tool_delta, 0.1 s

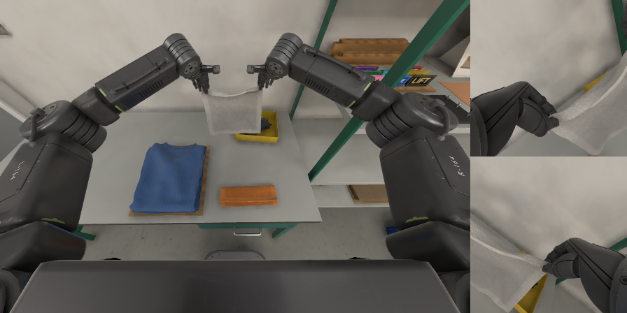R 96 331 544, -7 99 14, 0 -14 99, 2, tips 14 45 103, 17 59 105, 4 61 105, -11 55 102, -23 57 91. L -107 331 543, 7 99 14, 1 14 -99, 0, tips 13 -26 104, 18 -39 104, 3 -39 106, -11 -38 102, -23 -40 91. Base. Head 0 54. Camera 824, 0 82 58, 100 0 0

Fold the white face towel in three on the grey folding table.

R501500500500500500498t503526483i499482494m500492498r500501500l500500500 L500501499500500500499t504468485i497518491m502511494r500499500l499500501 B500500500
